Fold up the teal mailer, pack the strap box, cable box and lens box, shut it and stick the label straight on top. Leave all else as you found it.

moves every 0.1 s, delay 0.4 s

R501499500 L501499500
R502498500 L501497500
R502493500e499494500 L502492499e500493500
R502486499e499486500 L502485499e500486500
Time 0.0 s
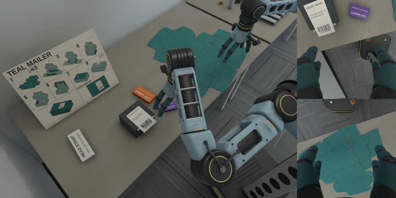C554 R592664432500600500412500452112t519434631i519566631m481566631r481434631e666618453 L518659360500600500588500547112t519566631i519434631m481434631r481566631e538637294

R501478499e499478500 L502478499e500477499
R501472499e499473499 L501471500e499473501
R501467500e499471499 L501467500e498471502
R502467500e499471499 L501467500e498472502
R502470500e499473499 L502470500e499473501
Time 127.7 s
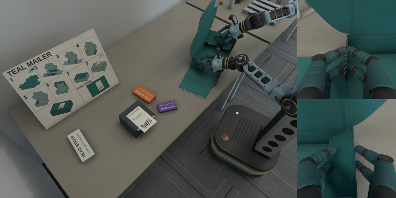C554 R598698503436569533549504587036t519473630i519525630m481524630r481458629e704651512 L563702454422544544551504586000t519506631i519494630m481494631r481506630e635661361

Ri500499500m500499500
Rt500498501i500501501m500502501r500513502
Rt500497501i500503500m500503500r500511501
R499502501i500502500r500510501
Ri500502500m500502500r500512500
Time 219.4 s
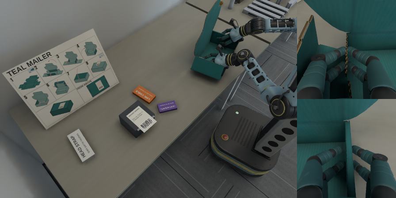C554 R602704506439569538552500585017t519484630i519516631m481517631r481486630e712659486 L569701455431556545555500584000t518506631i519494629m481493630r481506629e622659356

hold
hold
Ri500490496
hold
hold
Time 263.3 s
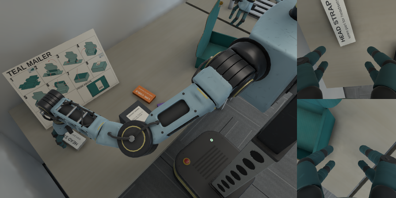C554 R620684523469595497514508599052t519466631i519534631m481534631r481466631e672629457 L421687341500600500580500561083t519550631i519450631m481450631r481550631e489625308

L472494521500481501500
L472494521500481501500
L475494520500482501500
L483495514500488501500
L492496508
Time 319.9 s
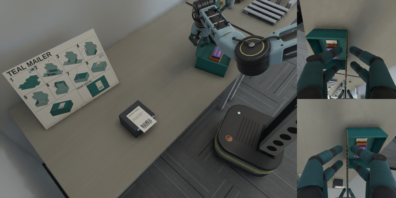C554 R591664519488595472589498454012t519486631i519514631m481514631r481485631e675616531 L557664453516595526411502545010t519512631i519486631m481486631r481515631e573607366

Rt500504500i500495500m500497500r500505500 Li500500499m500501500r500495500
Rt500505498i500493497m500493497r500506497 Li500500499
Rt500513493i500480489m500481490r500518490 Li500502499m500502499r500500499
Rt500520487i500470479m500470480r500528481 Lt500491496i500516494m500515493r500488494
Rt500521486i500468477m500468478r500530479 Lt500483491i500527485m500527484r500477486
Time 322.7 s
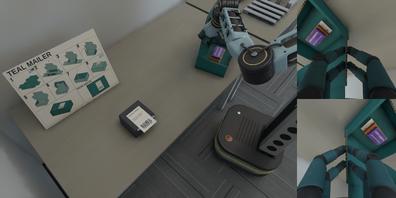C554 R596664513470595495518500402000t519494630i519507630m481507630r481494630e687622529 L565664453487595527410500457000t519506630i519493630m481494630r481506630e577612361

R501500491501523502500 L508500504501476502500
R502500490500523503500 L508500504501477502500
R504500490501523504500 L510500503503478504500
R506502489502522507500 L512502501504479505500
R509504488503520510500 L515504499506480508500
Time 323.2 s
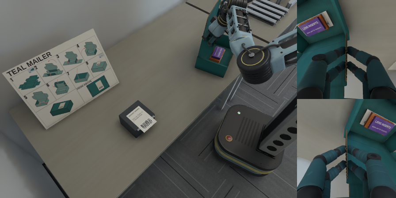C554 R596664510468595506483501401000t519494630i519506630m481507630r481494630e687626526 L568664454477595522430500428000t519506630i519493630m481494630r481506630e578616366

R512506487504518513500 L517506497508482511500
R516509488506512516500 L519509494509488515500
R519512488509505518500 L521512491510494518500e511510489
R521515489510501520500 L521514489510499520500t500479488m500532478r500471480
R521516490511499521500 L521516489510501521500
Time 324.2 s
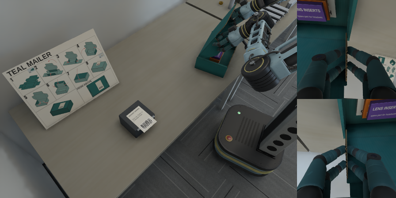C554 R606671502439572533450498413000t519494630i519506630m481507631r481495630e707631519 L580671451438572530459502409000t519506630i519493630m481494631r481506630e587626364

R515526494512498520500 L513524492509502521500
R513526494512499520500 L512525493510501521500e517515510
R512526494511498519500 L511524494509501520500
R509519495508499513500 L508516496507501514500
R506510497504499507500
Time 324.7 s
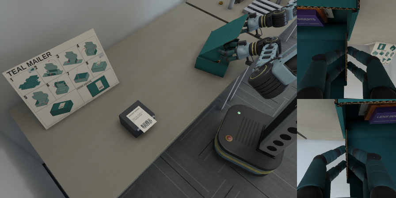C554 R612679499421544542453499412000t519494630i519506630m481507631r481495630e718631513 L586680448420544540455501410000t519506630i519493630m481494631r481506630e595632363

R503504498 L502502499501500502500
hold
hold
hold
Rt500511495i500483491m500483491r500516492 Lt500489495i500517492m500517491r500484492
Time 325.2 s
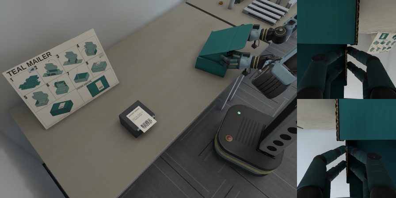C554 R615685497414524544454499411000t519494630i519506630m481507630r481494630e719634508 L589686446414525544454500411000t519506630i519493630m481494631r481506630e600636366

Rt500501500i500500499m500499500r500499500 Lt500499500i500499500m500499500r500499500
Rt500498500i500502500m500502500r500498500 Lt500502500i500498500m500498500r500502500
Rt500496500i500504500m500504500r500496500 Lt500504500i500496500m500496500r500504500
Rt500490500i500510500m500510500r500490500 Lt500510500i500490500m500490500r500510500
Rt500488500i500511501m500511500r500488500 Lt500512500i500489500m500489500r500513500
Rt500491500i500508500m500508500r500491500 Lt500510499i500492500r500509500
Rt500497500i500504500r500496500 Lt500504500r500504500
hold
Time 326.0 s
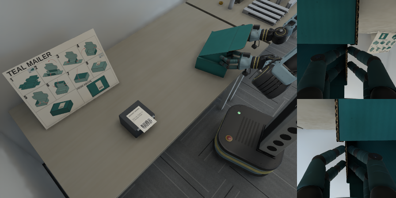C554 R615686497414524544454499411004t519490631i519510631m481510631r481490631e719634508 L589686446414525544454500411004t519511631i519490631m481490631r481510631e600636366

Lt500499500
R510495495500500499500 L510495494t500499500
R527487486499500497500 L527487485499500498500
R534485483499500497500 L534485482498500497500
R525489487 L525488487499500498500
R511495494
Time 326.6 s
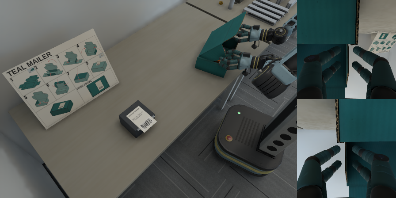C554 R615686497414525544454500411023t519480631i519519631m481520631r481481631e720634508 L589686446414525544454500411024t519520631i519481631m481480631r481520631e600636366

hold
R500500500
R500500500500500500500
R501499499
R501499499
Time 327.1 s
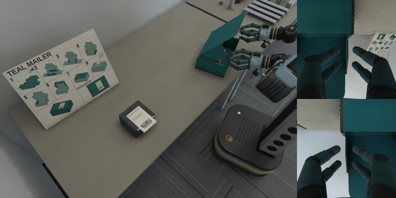C554 R625682492414528544454500411023t519481631i519519631m481520631r481481631e725630509 L599682442415528544454500411023t519520631i519481631m481480631r481520631e602637363

R503497504495500495500t500497500i500503500m500503500r500497500 L497495494502499494500t500498499i500503499m500503499r500497499
R505494513487500485500 L489486486506497482500t500495499i500509498m500508498r500492498
R507490520480499477500t500495500i500505500m500505500r500495500 L484479482510496472500t500499499i500503499m500503499r500497499
R506488522476498472500 L483477485512495467500t500494498i500509497m500510497r500491497e476468462
R504488523474498471500t500495500i500505500m500505500r500495500 L486479490512495466500t500500501i500500501m500500501r500500501
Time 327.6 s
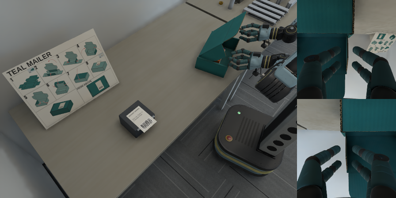C554 R625682493415528544454500411023t519480631i519519631m481520631r481481631e726630510 L598682442415528544454500411023t519520631i519481631m481480631r481520631e601637362

R502489525474498470500r500496500 L488482494512495465500t500496499i500506498m500506498r500494498
R499489528474498470500t500495500i500505500m500505500r500494500 L489484496512494465500t500502501i500498501m500498501r500502501
R495490530474498470500i500504500r500496500 L489485497513494465500t500497499i500506498m500506498r500494498
R489490529474503473500t500496500i500505500m500504500r500495500 L488485498513494465500t500502501i500498501m500498501r500502501
R482492526476511479500m500503500r500497500 L485483500513495465500t500496499i500506498m500506498r500495498
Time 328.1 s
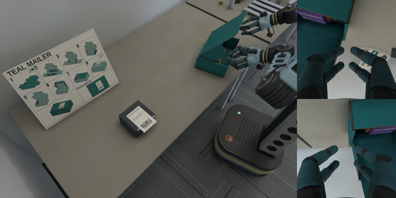C554 R627679502431567528453489412036t519474631i519526631m481526631r481475631e725614527 L593675436430556545467530411011t519515630i519488629m481488629r481513629e592624346

R478494521478520485500t500497500i500503500m500503500r500497500 L483480500512495464500t500502501i500498502m500498502r500502502
R476497518482528490500 L485475498511494464500t500495499i500507498m500507498r500493498
R475498516486533493500t500498500i500502500m500503500r500498500 L487468498507490466500t500501501i500498502m500498502r500503502
R474498515488536495500m500502500 L491460502498485469500t500494498i500508497m500507497r500493497
R473497514489537495500t500498500i500502500m500502500r500498500 L498457507490483471500t500502501i500498502m500498502r500503502
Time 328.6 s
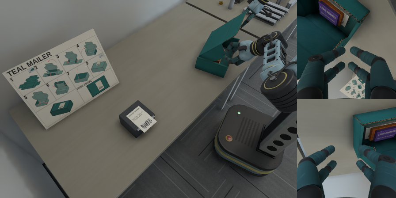C554 R624677513463593500442477422047t519469631i519531631m481531631r481469631e715609535 L588669436462576552498556417006t519513629i519491628m481491628r481510628e588607334

R472496513489538495500i500502500 L506456513485482472500t500497499i500505498m500505498r500495498e473497534
R471494512489538495500t500498500i500502500m500502500r500498500 L513459518483482472500t500502502i500497502m500498502r500503502
R472492509489537496500i500502500r500498500 L519463522482482472500t500496499i500506498m500506498r500494498
R473490506489537496500t500498500i500502500m500502500r500498500 L525470524481482472500t500501501i500498501m500499501r500501501
R476489504490537496500i500502500m500502500r500498500 L531479526481482472500t500495498i500506497m500508497r500492497
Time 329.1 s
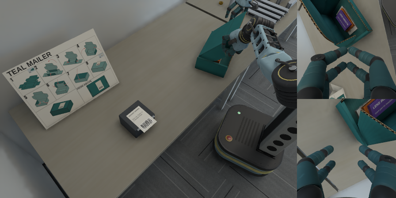C554 R613676520472596495410472466051t519466631i519533631m481534631r481467631e703618532 L585654436491587549541548422001t519511630i519494629m481493629r481509629e582597335

R476489500490537496500t500498500i500503500m500503500r500497500e470507492 L536489529482481472500t500498501i500500502m500501502r500499502
R475490495489537497500i500502500m500502500r500498500 L542499533482481472500
R472493488489537498500t500498500i500503500m500503500r500497500 L541504538483481472500t500498501m500502501r500498501
R469497480489537499500 L536506543483481473500t500496500i500501501m500502500r500496500
R468502472489538500500t500497500i500503500m500503500r500497500 L526504538486484478500t500495500
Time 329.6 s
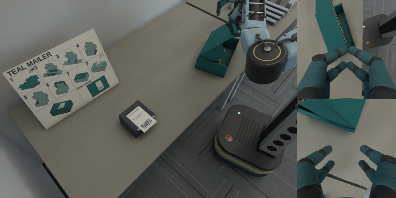C554 R601672523476597493406478524056t519464631i519536631m481536631r481464631e690624528 L595641446520595526573503432000t519509630i519496629m481495629r481507629e572601359

R468505467489538501500t500498500 L515502524492490487500t500494498i500509496m500511496r500490496
R470508465489538501500t500497500i500503500m500503500r500497500 Lt500496498i500507497m500508497r500493497
R472511464490537501500 Lm500507497r500493497
R473514464490537501500t500497500i500503500m500503500r500497500 L500500498501500500500
R475517466490537502500 L500500499
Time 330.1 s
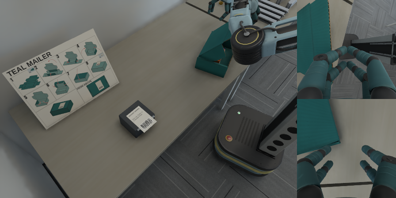C554 R588671517474596491434490574063t519461631i519539631m481539631r481461631e677629520 L610642462550586512581459458000t519507632i519494632m481494632r481507632e573608381

R476520469489538502500t500497500i500503500m500503500r500497500 Lm500506497
R478523470489538502500t500498500 Li500505497r500494497
R479525471489538501500t500498500i500503500m500503500r500497500
R481527471490537501500 Lt500497498m500506497
R486523476492531501500t500499500 Li500505498m500505497
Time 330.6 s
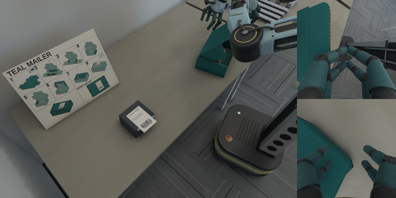C554 R575677502469595491484504599069t519457631i519543631m481542631r481458631e668634506 L611642463552584512580456459000t519507631i519495631m481495632r481507632e573608382

R493514485
R498505494498508501500
Lr500495498
Lt500497499
Li500504498
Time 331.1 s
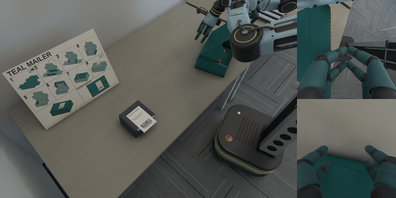C554 R566687491465593495536519592075t519455631i519545631m481545631r481455631e662637492 L611642463552584512580456459000t519507631i519495631m481494631r481507631e573608382

R501501500 Lt500498499m500505498
R500506498 L500502500
R500512497 L500505501r500496498
R500516496 L499507502
R501517496 L499507502m500504498
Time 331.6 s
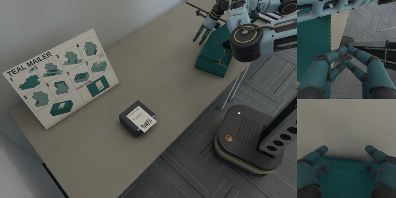C554 R566688490464593495539520590075t519455631i519545631m481545631r481455631e663637492 L611642463552584512580456459000t519508631i519495631m481494631r481506631e573608382

R501515496 L499507502
R502512496 L499507502
L502508500
L506510498500500500500r500496498e500501499
Re499499503 L508512497i500503498
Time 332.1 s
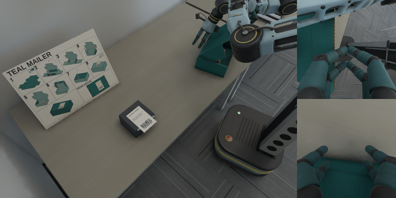C554 R566694489464593495539520590075t519455631i519546631m481545631r481455631e662637490 L610644464552584512580456459000t519508631i519495631m481494631r481507631e574609382

L509512496
L510513495501500501500m500504498
L511513495501500503500r500496498
L512514494502500503500
L511514494502500504500r500496498
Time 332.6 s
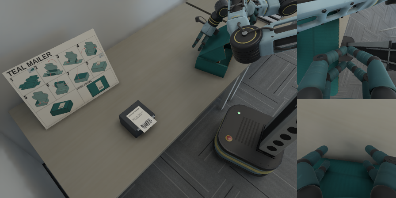C554 R566696488464593495539520590075t519455631i519546631m481545631r481455631e662637490 L611649464552584512580456459000t519508631i519495630m481494631r481507631e574610381

L511516494504500507500t500498499m500502499
L511517495505500511500
L510518495506500513500m500501499
L509517495507500514500r500495498
L508518496508500514500
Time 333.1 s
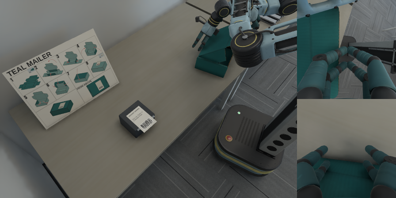C554 R566696488464593495539520590075t519455631i519546631m481545631r481455631e662637491 L616655461549586514582461458000t519508631i519495630m481496630r481508631e575612378

L506518497508500514500r500496498
L504518498508500514500m500499500
L502517499507500514500
L501513500505501510500
hold
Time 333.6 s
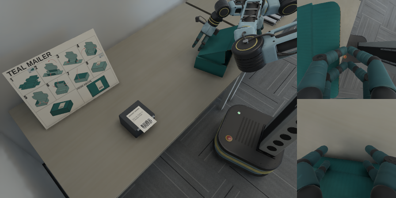C554 R566696488464593495539520590075t519455631i519546631m481545631r481455631e662637491 L619662460531592523588482456000t519508630i519495630m481497629r481509631e576614375

Lm500495502r500494497
Lm500494503
Rm500501500r500499500
Lm500493503
L497496502r500494498
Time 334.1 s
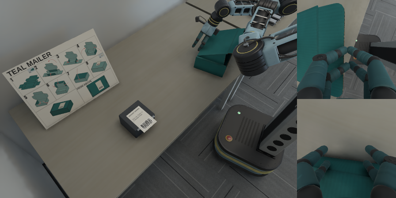C554 R566696488464593495539520590075t519455631i519546631m481545631r481455631e662637491 L620668459517594530589498454000t519508630i519495630m481501626r481512632e578616374

L493487504500500501500
L489480506501500501500
Rr500498501 L487476507501500502500
L486475508501500502500m500493503
L485475508502500503500
L484476509502500504500m500493503r500495498
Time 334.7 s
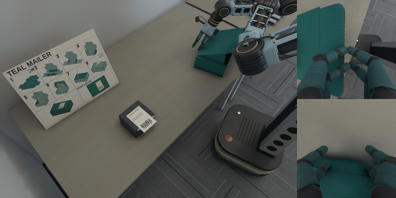C554 R566696488464593495539520590075t519455631i519546631m481546631r481455631e662637491 L618664460516594530589499454000t519508630i519495630m481501625r481512632e577615375

Rr500499499 L483477509503500505500e493486505
L483478510503500506500
L482478510504500507500
L485481508505500509500t500499499i500502499m500492504r500497498
L489485506506500513500t500502500i500498500m500488504r500500499
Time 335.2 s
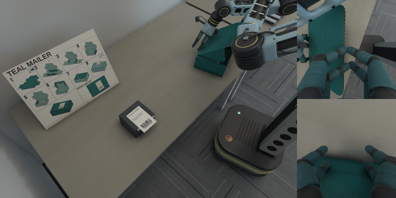C554 R566696488464593495539520590075t519455631i519546631m481546631r481454632e662637491 L612654464512594533589505455000t519508630i519495630m481500625r481511631e574610377

L496490502506500516500t500506501i500491501m500483505r500507501
Rr500499500 L503494499506500519500t500507501i500490501m500487503r500508501
L508498497506499520500t500507501i500490501m500490502r500508501
Rm500499500 L510500496506499521500t500504500m500495501r500504500
L510501495507498520500t500505500i500495500m500496500r500504500
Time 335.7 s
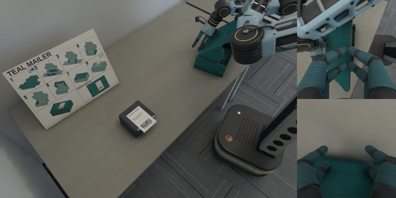C554 R566696488464593495539520590075t519455631i519546631m481546631r481454631e662637491 L606646467497592539587522456002t519510631i519492630m481490629r481512631e572606378

L511501495507499520500t500503500m500498500r500502500e504503517
Rr500501500 L511501494507499520500t500504500i500495500m500497500r500503500e505503519
L511501495506499521500i500497500e506504522
L509501496505499517500e506504519
L506500497503499510500
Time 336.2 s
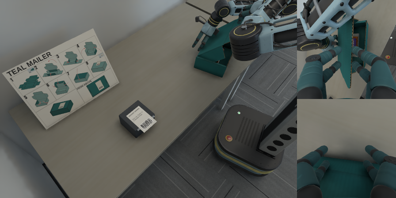C554 R566696488464593495539520590075t519455631i519546631m481545631r481453631e662637491 L608646465470583548577551461021t519519631i519482631m481480631r481520632e573607383

Lm500501501r500500499
Rm500501500
Lm500501500r500499500
Rr500501500 L501500500r500499500
hold
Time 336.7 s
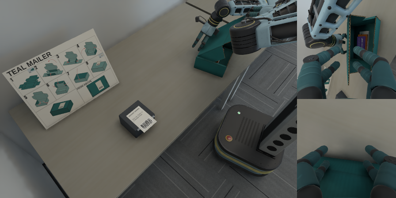C554 R566696488464593495539520590075t519455631i519546631m481545631r481454631e662637491 L611646464453571553565568466026t519521631i519479631m481478631r481522631e575609390

hold
hold
L501500500
Rr500502501
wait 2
Rr500501500 L498505504
L495511508
R501500500 L493515510
L492516510
L492515510501499501500
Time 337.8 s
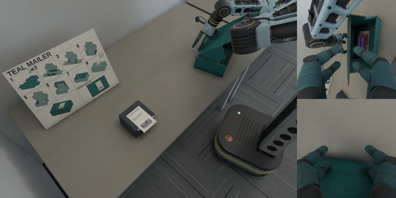C554 R566696488464593495539520590075t519455631i519546631m481546631r481455632e662637491 L610647464453571552565568466026t519521631i519479631m481479631r481521631e575609390

L492514510
L495510507
L498505504
hold
Lt500494500i500505500m500505500r500495500
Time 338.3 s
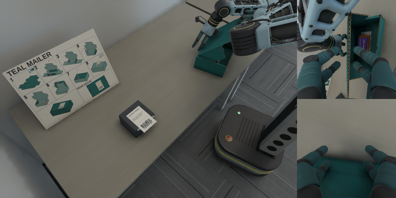C554 R566696488464593495539520590075t519455631i519546631m481546631r481455631e662637491 L607654469452571552565569467026t519521631i519479631m481479631r481521631e576610390

Rr500500499
Lt500494500i500505500m500505500r500495500
Lt500494500i500505500m500505500r500495500
Lt500494500i500505500m500505500r500495500
Lt500494500i500505500m500505500r500495500
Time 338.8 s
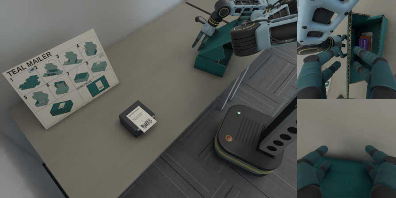C554 R566696488464593495539520590075t519455631i519546631m481546631r481455631e662637491 L606655470452570552565569467019t519517631i519482631m481482631r481518631e576611390

Lt500500499i500505500m500505500r500495500
Li500505500m500505500r500495500
Rr500500501 Li500505500m500505500r500500499
Li500505500m500505500
Li500502500m500501500r500497499
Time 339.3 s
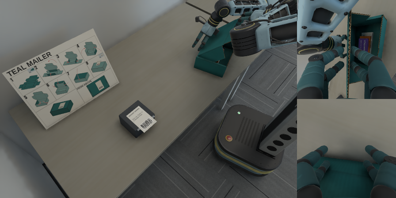C554 R566696488464593495539520590075t519455631i519546631m481546631r481454630e662637491 L606655470452570552565569467007t519512632i519489631m481489631r481512631e576611390

Lt500492497i500510495m500510495r500486495
Lt500485494i500519488m500519489r500476489
Lt500482491i500524483m500524484r500471483
Li500522485
hold
Li500521486m500522486r500473484
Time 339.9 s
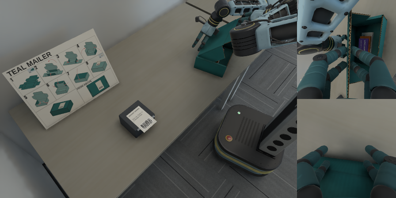C554 R566696488464593495539520590075t519455631i519546631m481546631r481454631e662637491 L606655470452570552565569467000t519511630i519496630m481496630r481510631e576611390

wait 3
L503501498503500506500
L505505497506500513500e505504510
Rr500500499 L507508496509500518500
L508510496510500519500
L507510496510500519500
L505511497510500520500t500486493i500523485m500522485
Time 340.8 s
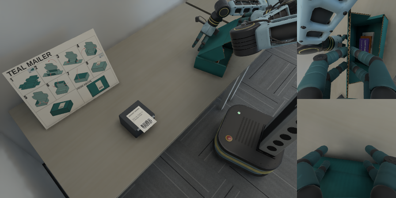C554 R566696488464593495539520590075t519455631i519546631m481546631r481454631e662637491 L606656470448566554560573469000t519510629i519497629m481496629r481509630e577612391

L504512498510500520500
Rm500499500 L503513499510500520500e517519505
Rr500499500 L502513499510501520500e518523499
L501514499509501520500t500488495m500524484r500474485e519524496
Rr500499501 L499515500509500520500e520523495
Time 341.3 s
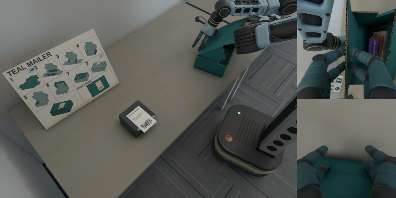C554 R566696488464593495539520590075t519455631i519546631m481546631r481455631e662637491 L609659469432540562537591482000t519508629i519495630m481496630r481509630e583617397

R501500499500500500500 L497515501509500521500e521522495
L496515501509500521500e521521494
L496515502509500520500e521519494
L495515502509500520500t499490495i500526484e522518495
L495514502508500519500i500527483m500524485r500475486e522516496
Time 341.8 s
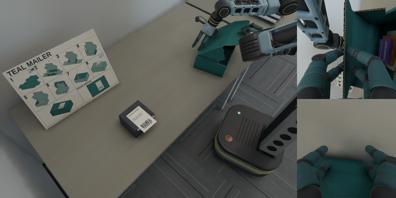C554 R566696488464593495539520590075t519455631i519546631m481546631r481454631e662637491 L610663468425509566509600497000t519507629i519494630m481495630r481508630e591627396

R502500499 L496510501505500513500e516511497
L497506500502500507500i500526483m500525483
Rr500500499 L498503500
hold
hold
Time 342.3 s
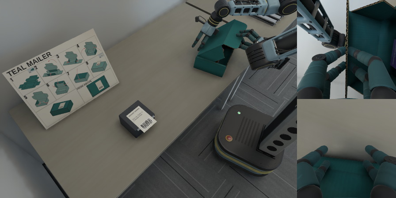C554 R566696488464593495539520590075t519455631i519546631m481546631r481454632e662637491 L609668469427479565481598510000t518508629i519495630m481495630r481508630e601634395

L500498499496500493500e494500490
L502495498493500486500e490500481
Rm500501500 L503492497490500482500e489500474
L503490497490500481500e491500473
L502489498490500481500
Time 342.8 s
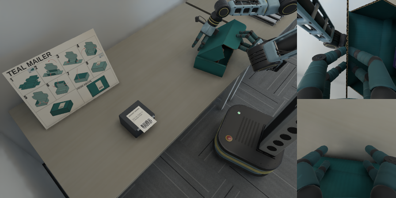C554 R565696488464593495539520590075t519455631i519546631m481545631r481454631e662637491 L609668469427479565481598510000t518508629i519495629m481495629r481508630e601635394

L501489499490500481500t500490496i500519489m500519489r500480490
L500492499493500487500t500497499i500507497m500507497r500493497
Rr500499501 Lt500501500i500499500m500499500r500501500
Lt500503500i500497500m500497500r500503500
L501500500t500505500i500495500m500495500r500505500
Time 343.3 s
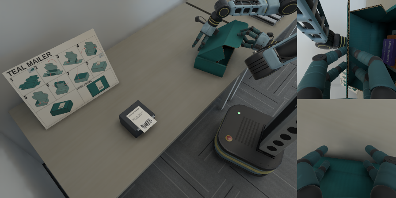C554 R566696488464593495539520590075t519455631i519546631m481546631r481454631e662637490 L610664468425510566509599496000t518509629i519496629m481495629r481509630e597635384

Lt500510500i500487500m500487500r500510499
L501500500t500507501i500485501m500486501r500508500
Rm500499500 Li500486501
L503499498i500495501m500496501
L513497488i500501500
